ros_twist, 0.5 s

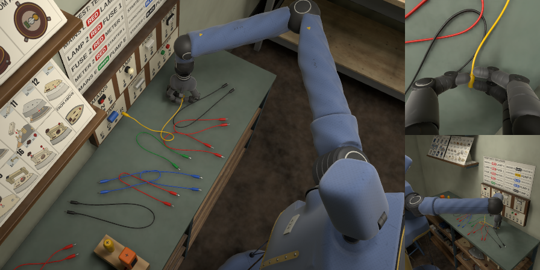R 705 -544 32, 0 0 -100, 98 22 0, 4, tips 0 -16 158, 15 10 160, -15 12 160. Base. Camera 353 367 1489, 12 -47 -87, -92 -37 7

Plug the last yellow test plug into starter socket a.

twist: {linear: {x: 0.000, y: 0.011, z: 0.097}, angular: {x: -0.02, y: -0.06, z: 0.26}}
gripper: {position: 0.000}
thumb: {thumb_x: 0.000, thumb_y: -0.002, thumb_z: 0.001}
index: {index_x: 0.000, index_y: 0.000, index_z: 0.000}
middle: {middle_x: 0.000, middle_y: 0.000, middle_z: 0.000}
cmd_vel: {linear: {x: 0.000, y: 0.000}, angular: {z: 0.000}}
